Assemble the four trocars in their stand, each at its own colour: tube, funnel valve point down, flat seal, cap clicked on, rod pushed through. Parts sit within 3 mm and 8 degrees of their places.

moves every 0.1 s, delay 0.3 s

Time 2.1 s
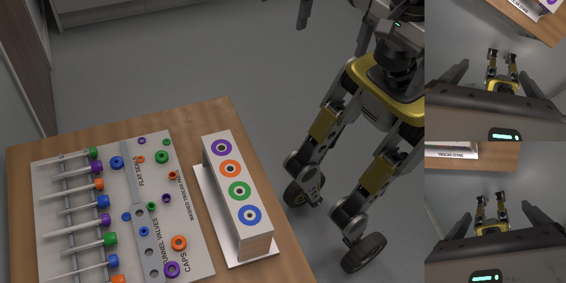C551 R542642451500600500446500584110e527601520 L581635397500600500446500584110e643595363

hold
B502500504
B506500513
B511500527
B516501540
B521501552
R500500498 L501500499 B526501561
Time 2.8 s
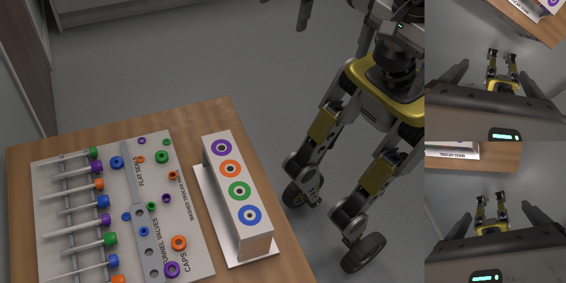C551 R542642448500600500444500583110e525601518 L582635395500600500444500583110e644595363

B529502569
B531502574
B531502576
R501500500 B531502575
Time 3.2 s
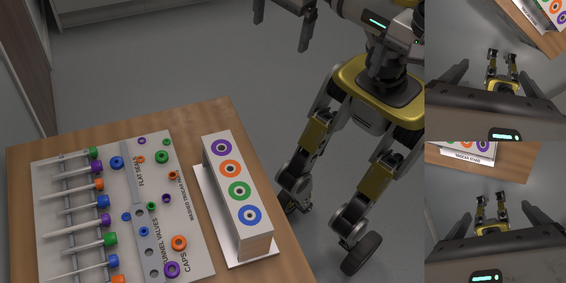C551 R539642432500600500433500574110e513601498 L586635385500600500433500574110e653595362

L500500500 B530502573
B528502568
B524502560
B520501549
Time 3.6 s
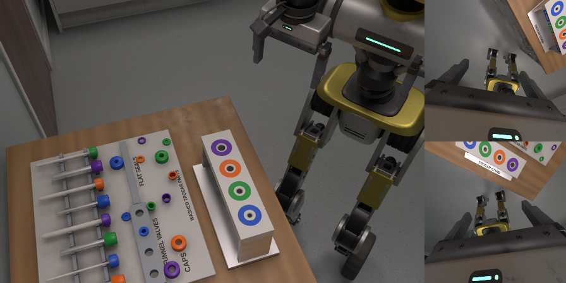C551 R540642402500600500417500555110e499600463 L597635368500600500417500555110e666595362

B516501538
R499500501 B511500525
R499500501 B505500512
L499500501
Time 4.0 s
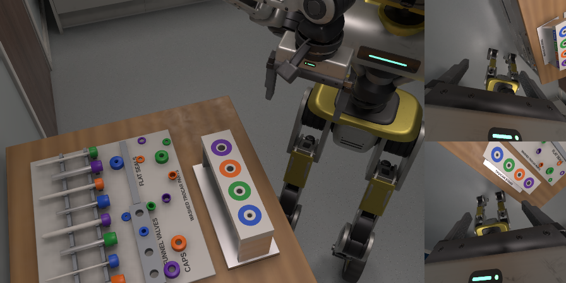C551 R545642382500600500408500540110e494600434 L607635358500600500408500540110e677595364

hold
hold
hold
hold
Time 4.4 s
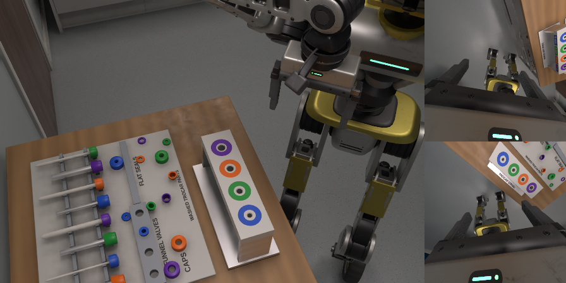C551 R546642379500600500407500537110e493601426 L609635357500600500407500537110e679595365

hold
R491498500499502501460
R480498500498504502460
R466506501497507504460
R456516502496509505465
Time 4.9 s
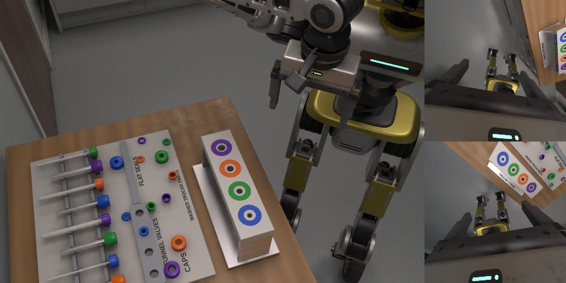C551 R546642379500600500407500537110e493601426 L609635357500600500407500537110e679595365

R452522502495511505500e479519526
R451525502495511505500e481520527
R452526501495510505500e482522525
R453528501495510506500
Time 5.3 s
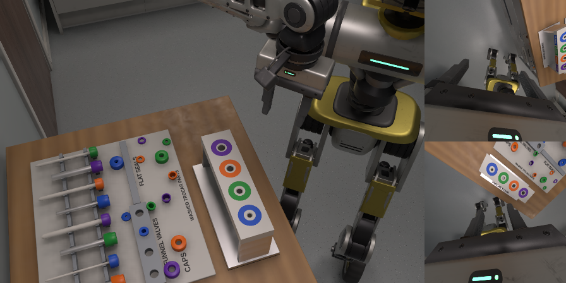C551 R533645379495600496411497546039e487605433 L609635357500600500407500537110e679595365

R453529501495511506500
R454529501495511505500
R454529501495511505500
R454530501495510506500
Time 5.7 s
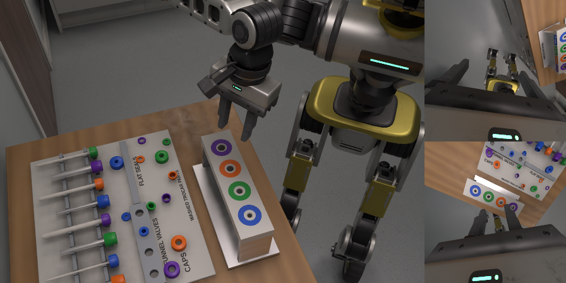C551 R512656379487599490420495560039e479615444 L609635357500600500407500537110e679594365

R455531501496510506500
R455531501495511506500
R455531501495511506500e498516515
R455531501495510506500
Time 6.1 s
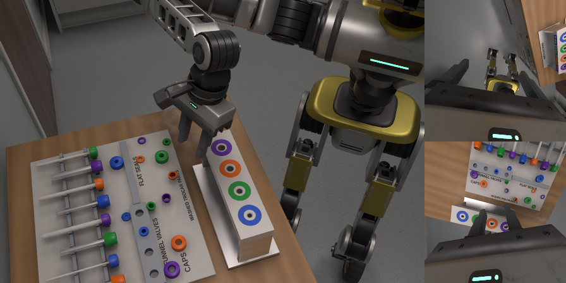C551 R492669380477596486431494572039e475626453 L609635357500600500407500537110e679595365

R456532500495510505500
R456533500495511505500
R457533500495511506500
R458534500495510506500
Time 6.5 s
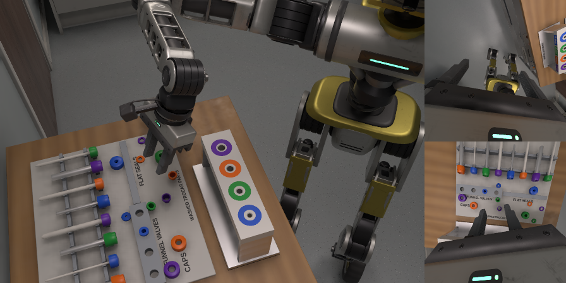C551 R473682380467593484443494582039e473634459 L609635357500600500407500537110e679595365

R459535500494510505500
R462535500494510505500
R471530500496508504500e498511494
R482524499497506503500
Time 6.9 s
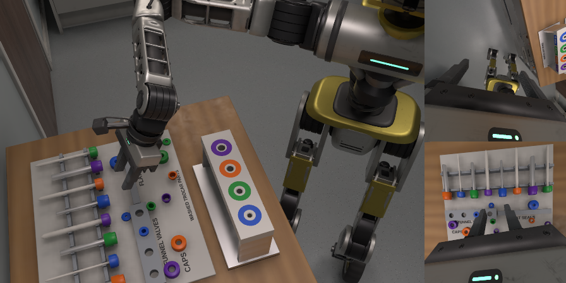C551 R454697381457589483457496590039e473640461 L609635357500600500407500537110e679595365

R492514499
R498504499499501501500
hold
hold
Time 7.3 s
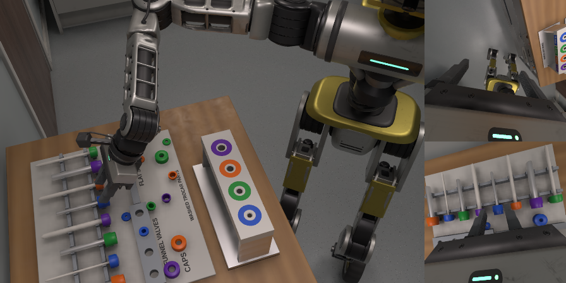C551 R442710381451585484469499595039e472644459 L609635357500600500407500537110e679595365

hold
R500499499
hold
hold
hold
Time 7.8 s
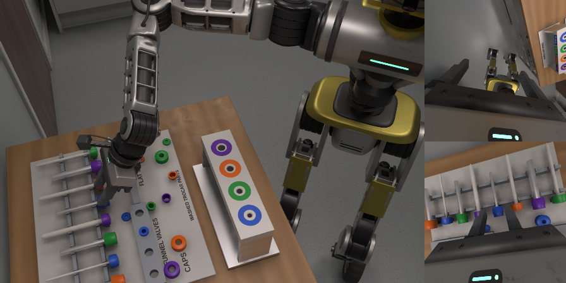C551 R441711381450585484469500595039e472644459 L609635357500600500407500537110e679595365

R500509501
R500518502
R499522502
R500520501
R500515501
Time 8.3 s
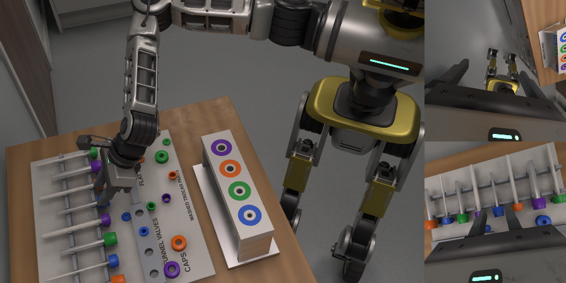C551 R441711381450585484469500595039e472644459 L609635357500600500407500537110e679595365

R500509501
R500504500
hold
hold
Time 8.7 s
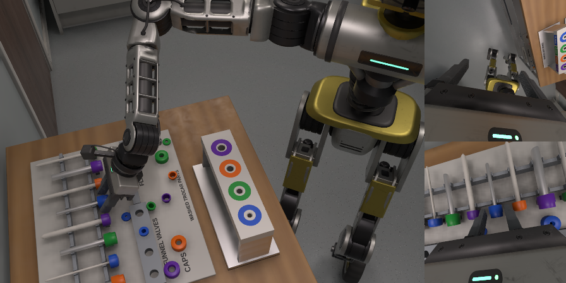C551 R441720381450585484469500595039e472645457 L609635357500600500407500537110e679595365

R500500500500500500461
hold
hold
hold
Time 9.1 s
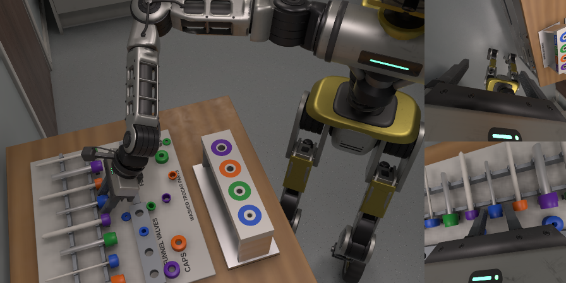C551 R441721381450585484469500595039e472646456 L609635357500600500407500537110e679595365

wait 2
R500489500
R501478500500500499500
R508470498501501493500
R516468495503502487500
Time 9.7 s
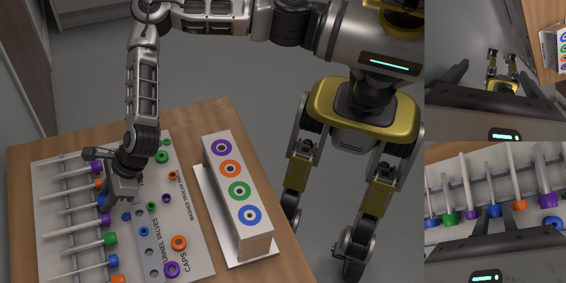C551 R441721382450585484469500595029e472646456 L609635357500600500407500537110e679595365

R525468492503502483500
R530470491503502482500
R532473491504502482500
R533475490504502481500
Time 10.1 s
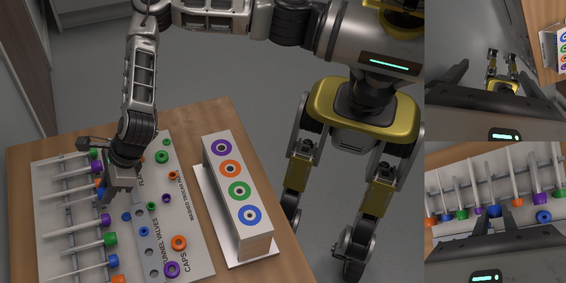C551 R444710381458590486471501596029e472643458 L609635357500600500407500537110e679595365

R533476489504503481500
R533476490504503482500
R533476490503502482500
R534477490503502482500e502490483
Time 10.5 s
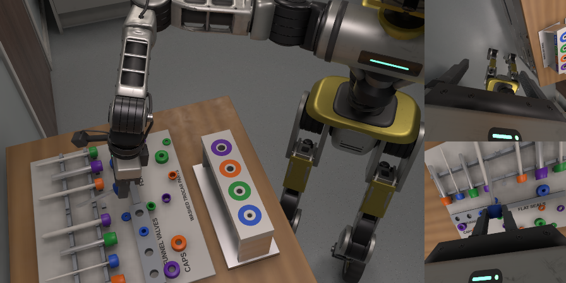C551 R458698377483598491474504597029e472640453 L609635357500600500407500537110e679595365

R534478489504502482500e503490482
R534479489504503482500e503493482
R534480489503503481500e503495485
R534480489503502481500e503497484
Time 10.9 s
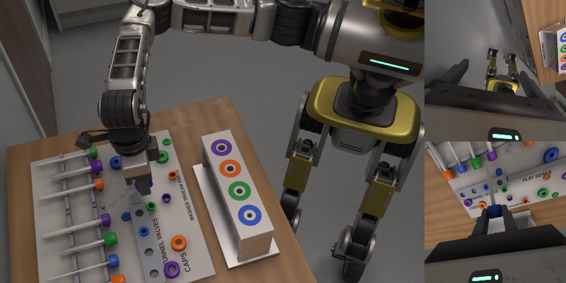C551 R472688372510599496479506598029e473636446 L609635357500600500407500537110e679595365

R534480490503502482500e503498484
R535481489504502482500
R535481489504503482500
R535482489503503481500
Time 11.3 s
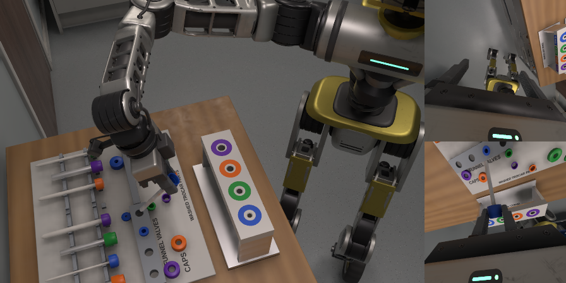C551 R487679368536593501484505599029e474633439 L609635357500600500407500537110e679595365

R536483489503502481500
R536485489503502482500
R536487488503503482500
R535490489503503482500e502505490
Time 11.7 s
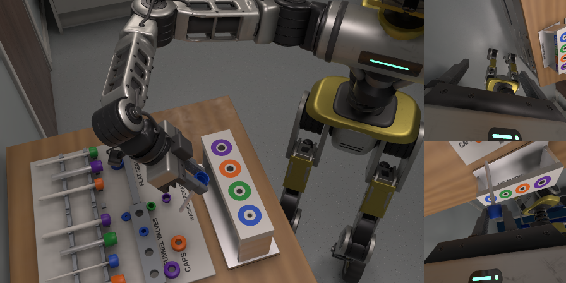C551 R502671363560580503489504599029e475634433 L609635357500600500407500537110e679595365

R527497491503502485500
R518503494502501489500
R509505497
hold
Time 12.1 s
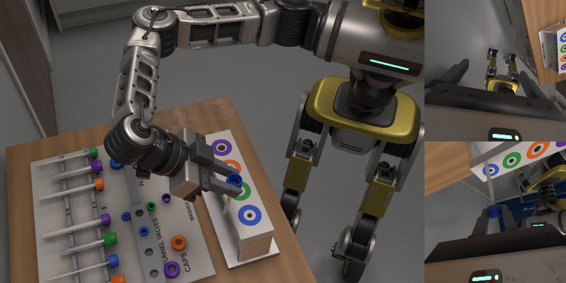C551 R517665358579561505493501600029e476636427 L609635357500600500407500537110e679595365

hold
hold
hold
hold
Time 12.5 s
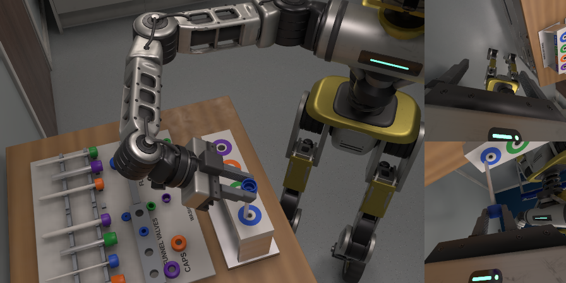C551 R522666356585553505494500600029e477638426 L609635357500600500407500537110e679594365

hold
R501500502
R503500505
R505501507
R505502507
R503504505
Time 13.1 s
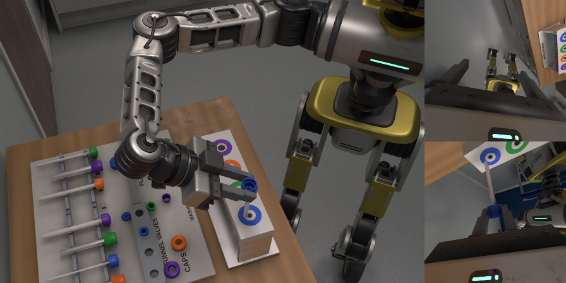C551 R522666357584553505494500600029e477638426 L609635357500600500407500537110e679595365

R502506503
R501508501
R500509500
R500509500
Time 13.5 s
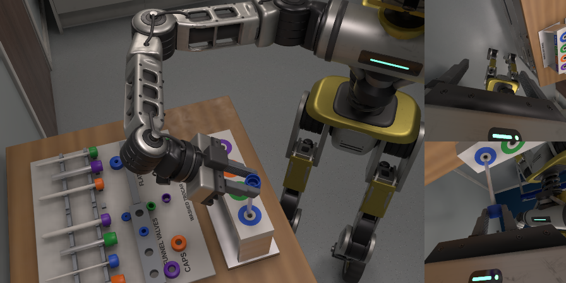C551 R524667359584553505494500600029e476639429 L609635357500600500407500537110e679595365

R500508500
R499506500
hold
hold
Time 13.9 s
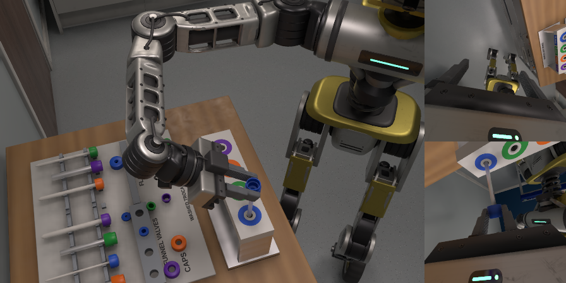C551 R525671360585553505494500600029e475640429 L609635357500600500407500537110e679594365

R500500500
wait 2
R500510500
R500521500
R499530500
R499533500
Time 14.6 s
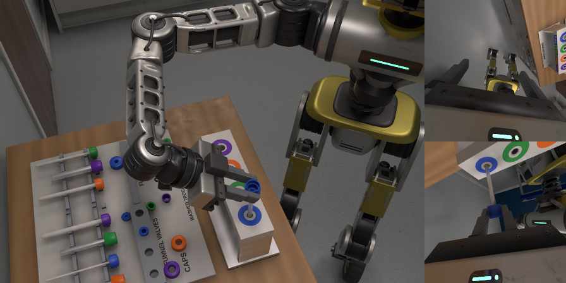C551 R524672360585553505494500600029e475641429 L609635357500600500407500537110e679595365

R499533500e500510497
R499530500e501508497
R499523500e501506497
R499515500
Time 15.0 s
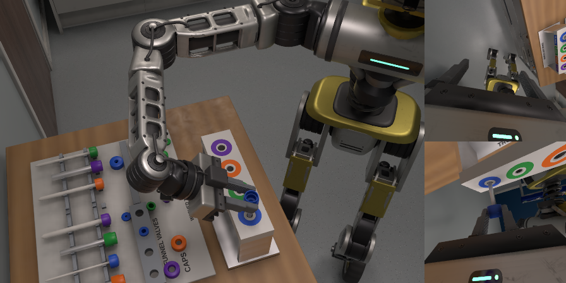C551 R524683360585553505494500600029e475645429 L609635357500600500407500537110e679594365

R499507500
R499502500500500500510
hold
hold
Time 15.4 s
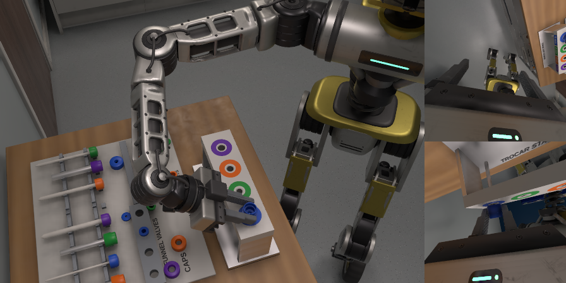C551 R525693360585553505494500600029e476648427 L609635357500600500407500537110e679595365

hold
hold
hold
R499490500500500502500
R497482500499500504500
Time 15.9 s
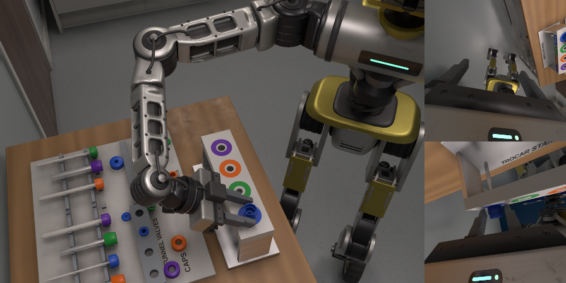C551 R524694360585553505494500600039e476649427 L609635357500600500407500537110e679595365

R486481499498499510500
R475487499497498516500
R468494499497497519500
R466499499497497519500
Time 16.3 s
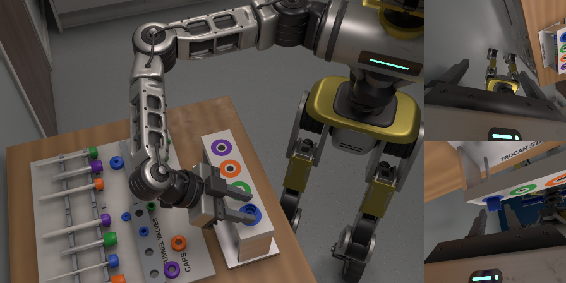C551 R523689360582557505494501600039e475647428 L609635357500600500407500537110e679595365

R465503499496498519500e501484501
R464505499496498520500e501485502
R465506500496497520500e500491503
R465507499497497520500
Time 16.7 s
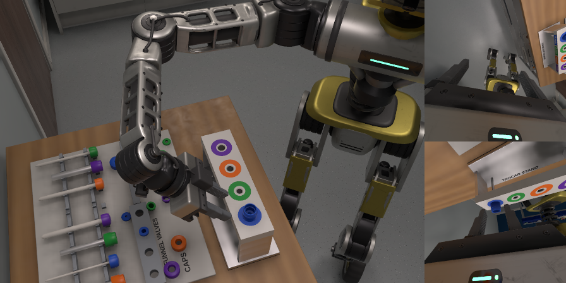C551 R509687359564577504489503599039e475641429 L609635357500600500407500537110e679595365

R465508499497498520500
R465509499496498520500
R465509499496497519500
R465510500497497519500
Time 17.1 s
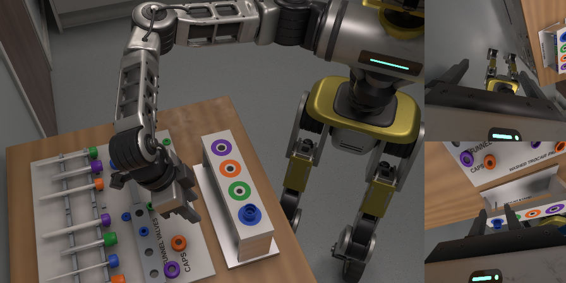C551 R494690359538592501485505599039e476636430 L609635357500600500407500537110e679594365

R466511499496498520500
R466512499496498520500
R465513499496497519500e499499505
R465514499496497519500e499499505
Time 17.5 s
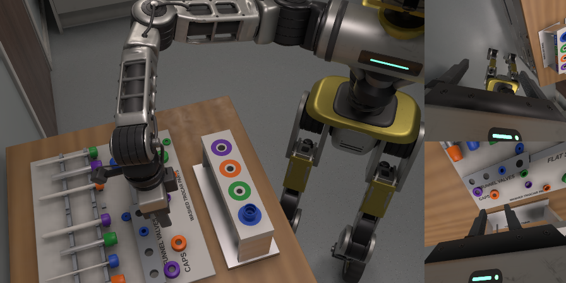C551 R479694359511599497479505598039e475635432 L609635357500600500407500537110e679595365

R466514499496498520500
R467515499496498520500
R468518499497497519500
R470520499497497519500
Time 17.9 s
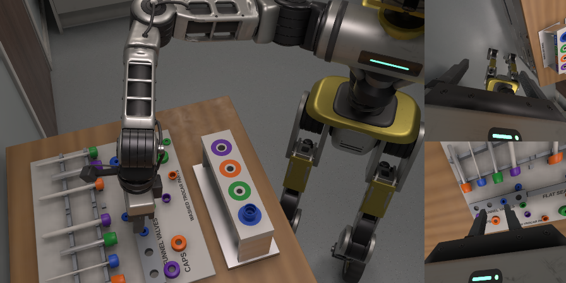C551 R464700358482598491474504597039e475634434 L609635357500600500407500537110e679595365

R478519499497498516500
R487516500497499512500
R495510500
hold
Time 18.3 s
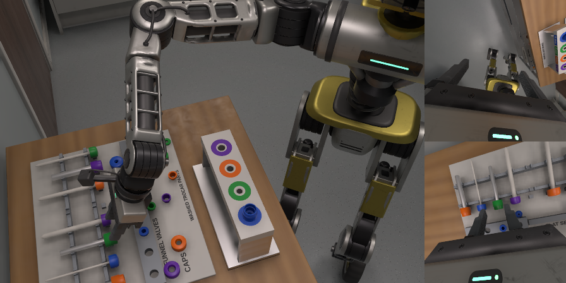C551 R451707358456589486470501595039e474637435 L609635357500600500407500537110e679595365

hold
hold
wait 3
R499509500500500501500
R498518500
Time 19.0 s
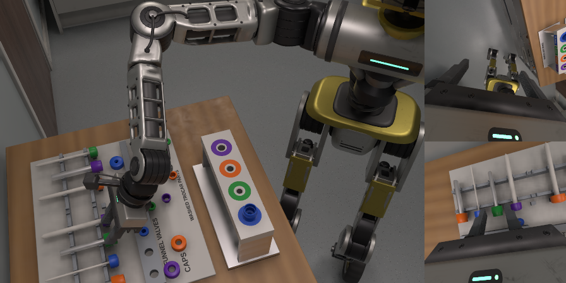C551 R449711358450585484469500595039e474639434 L609635357500600500407500537110e679595365

R499522501
R500519501e500511497
R500514500e500509498
R500509500e500506498
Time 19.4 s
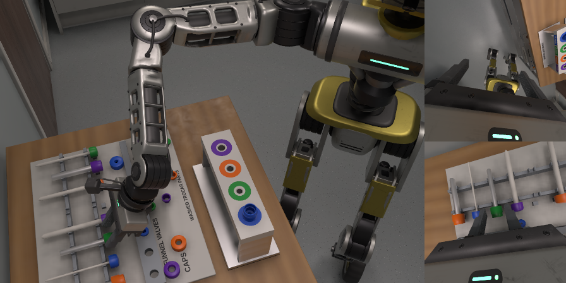C551 R448716358449585484469500595039e474640433 L609635357500600500407500537110e679595365

R500505500e500503499
hold
hold
R500499500500500500461
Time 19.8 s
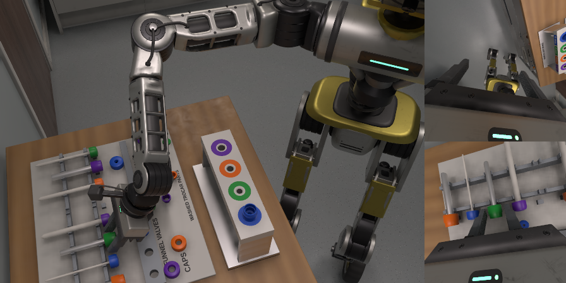C551 R448721358449585484469500595039e474644432 L609635357500600500407500537110e679595365

hold
hold
hold
hold
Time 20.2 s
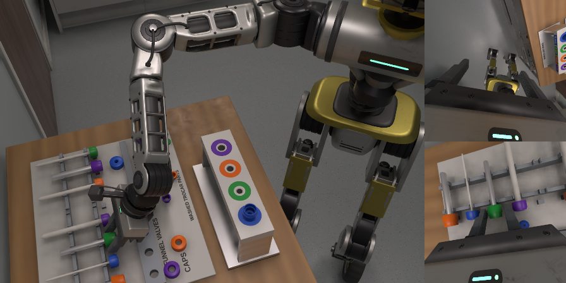C551 R448721358449585484469500595029e474644432 L609635357500600500407500537110e679595365

hold
R500490500
R501479500500500499500
R507471501501501493500
R514468502503501486500
R519469503503502483500
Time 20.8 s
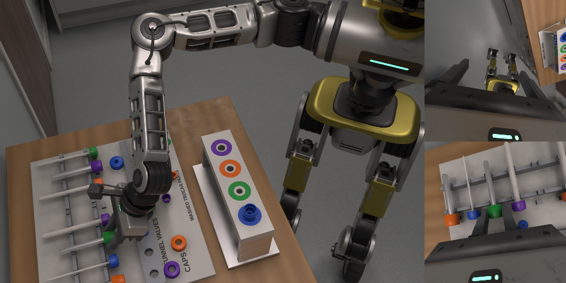C551 R448718358449585484469500595029e474643433 L609635357500600500407500537110e679595365

R523471504504502482500
R526474505504502482500
R527475505504503482500
R528476505504503482500
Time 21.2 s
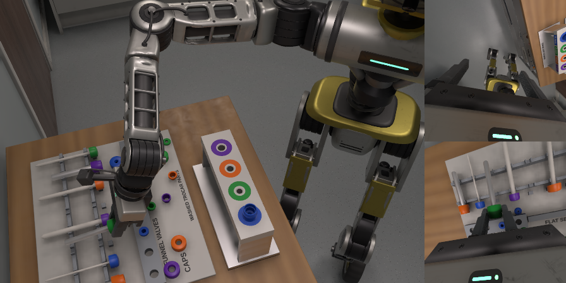C551 R455706359467593488472503596029e474639436 L609635357500600500407500537110e679595365

R528476505504502481500
R528477505503502481500
R529477505503503482500
R529478505504503482500
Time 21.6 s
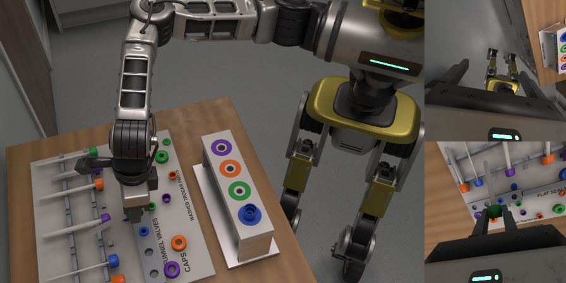C551 R467695361493600494476504597029e474636437 L609635357500600500407500537110e679595365

R529478505504502482500
R529480505504502481500e501496498
R529480505504502481500
R530480505504503482500
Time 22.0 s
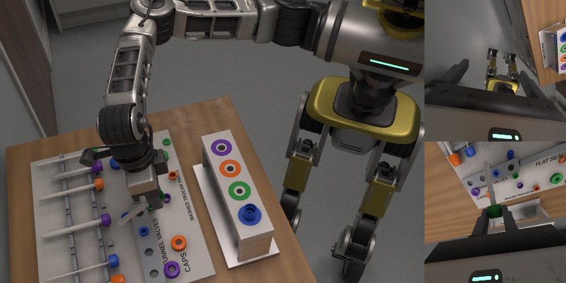C551 R479685363519598498481505598029e474635436 L609635357500600500407500537110e679595365

R530481506503503482500
R530481506503502482500
R530482506504502481500
R531483505504502481500
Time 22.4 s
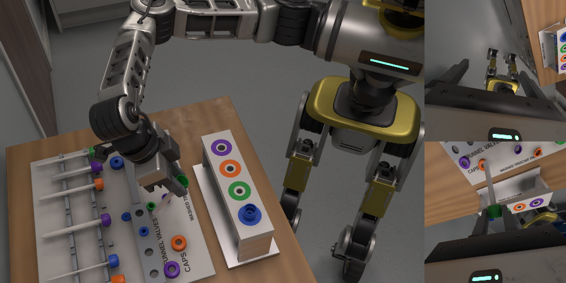C551 R492676365545589502486505599029e475634436 L609635357500600500407500537110e679595365

R531484505503502482500
R531486506503503482500
R530489506503503482500
R524497505503502485500e498506506
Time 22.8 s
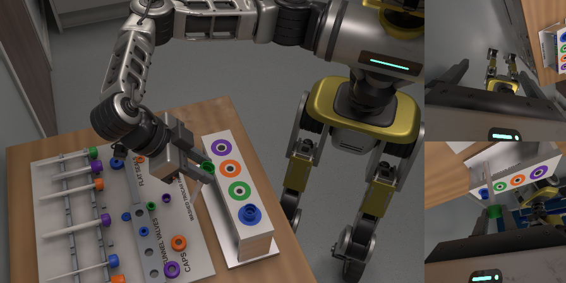C551 R505668368568574505490503599029e474636437 L609635357500600500407500537110e679595365

R516504503502501489500e499504503
R507505501
hold
R500499500500500500500
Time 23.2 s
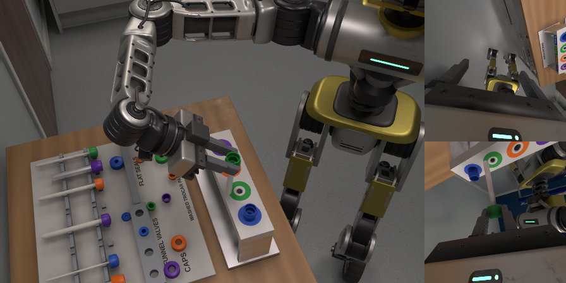C551 R516665370583556505494500600029e473639439 L609635357500600500407500537110e679594365

hold
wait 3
R502500503
R504500506
R506501508
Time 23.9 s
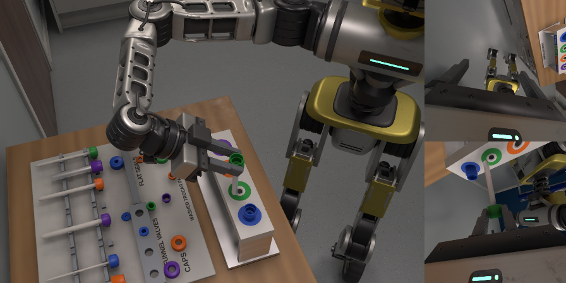C551 R517666370585553505494500600029e473639440 L609635357500600500407500537110e679595365

R506502508
R504505505
R502506503
R501508501
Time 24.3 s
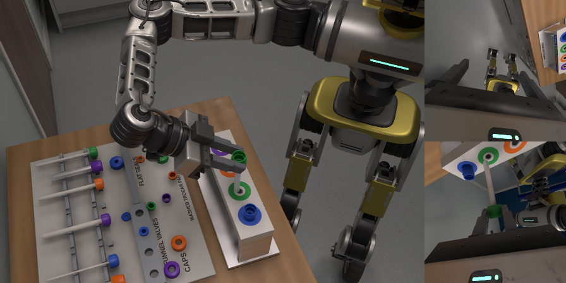C551 R519666372584553505494500600029e473640442 L609635357500600500407500537110e679595365

R500509500
R500509500
R500508500
hold
